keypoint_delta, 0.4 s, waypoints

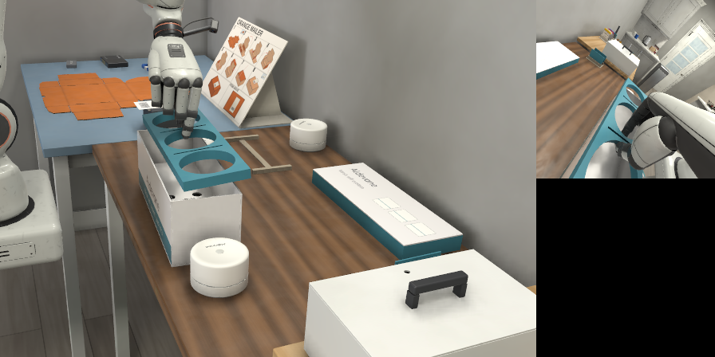R -163 465 1302, -3 100 -5, 34 -3 -94, 1, tips 21 51 175, 23 82 178, 10 64 89, -15 61 80, -31 60 72. Base. Camera 655, 2 41 91, 100 -5 0

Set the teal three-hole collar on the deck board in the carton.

R492501500499499495496500503t503515495i503484494m500500500r500500500l501499500 B500500500
